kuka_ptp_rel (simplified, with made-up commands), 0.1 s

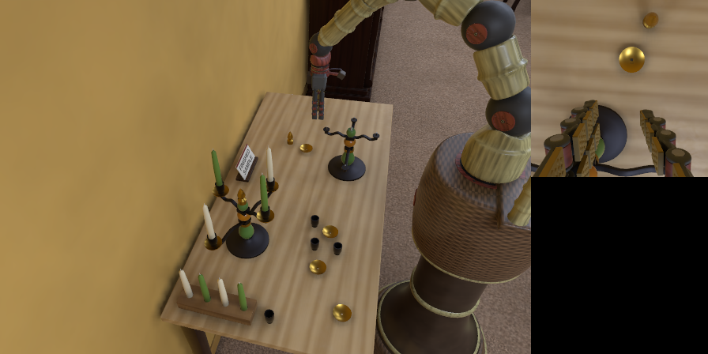R joints 27 36 27 76 0 42 -37, 613 -300 234, -1 1 -100, 16 -99 -1, 44. Torso joints 419. Base. Camera 301 1000 1177, 28 -66 -70, -94 -35 -5

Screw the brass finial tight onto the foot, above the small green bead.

PTP_REL {A1 -0.29, A2 3.53, A3 -0.95, A4 -3.40, A5 -0.09, A6 0.68, A7 -0.49}
